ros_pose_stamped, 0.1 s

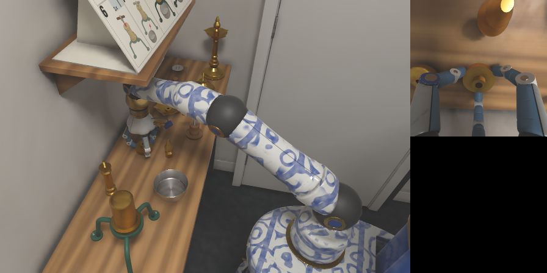R 661 -92 14, 0 -1 -100, 25 97 -1, 54, tips 0 -35 146, 31 18 145, -30 17 146. Base. Camera 209 516 773, 26 -68 -69, -92 -40 5
pose: {position: {x: 0.6607, y: -0.0921, z: 0.0140}, orientation: {x: 0.127, y: 0.992, z: -0.003, w: 0.002}}
gripper: {position: 0.0535}
thumb: {thumb_x: 0.0000, thumb_y: -0.0346, thumb_z: 0.1456}
index: {index_x: 0.0307, index_y: 0.0176, index_z: 0.1455}
middle: {middle_x: -0.0298, middle_y: 0.0169, middle_z: 0.1455}
base: {forward: 0.0000, left: 0.0000, turn_left: 0.000}

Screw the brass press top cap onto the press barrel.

pose: {position: {x: 0.6608, y: -0.0921, z: 0.0157}, orientation: {x: 0.127, y: 0.992, z: -0.004, w: 0.003}}
gripper: {position: 0.0385}
thumb: {thumb_x: 0.0000, thumb_y: -0.0159, thumb_z: 0.1393}
index: {index_x: 0.0067, index_y: 0.0036, index_z: 0.1355}
middle: {middle_x: -0.0063, middle_y: 0.0030, middle_z: 0.1351}
base: {forward: -0.0001, left: 0.0001, turn_left: 0.000}
